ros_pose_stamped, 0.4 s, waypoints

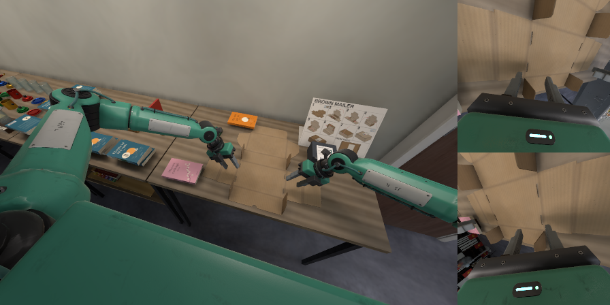R 550 -141 92, 0 49 -87, 1 -87 -49, 49. L 550 137 92, 0 -48 -88, -1 -88 48, 50. Base. Camera 131 22 712, 61 18 -77, 29 -96 0
right_pose: {position: {x: 0.5497, y: -0.1408, z: 0.0916}, orientation: {x: -0.968, y: -0.005, z: 0.000, w: 0.251}}
right_gripper: {position: 0.0492}
left_pose: {position: {x: 0.5497, y: 0.1373, z: 0.0919}, orientation: {x: 0.969, y: -0.003, z: 0.000, w: 0.247}}
left_gripper: {position: 0.0500}
base: {forward: 0.0000, left: 0.0000, turn_left: 0.000}

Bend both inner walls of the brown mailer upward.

right_pose: {position: {x: 0.5748, y: -0.2295, z: 0.0654}, orientation: {x: -0.990, y: -0.005, z: 0.000, w: 0.141}}
left_pose: {position: {x: 0.5736, y: 0.2262, z: 0.0667}, orientation: {x: 0.991, y: -0.004, z: 0.001, w: 0.134}}
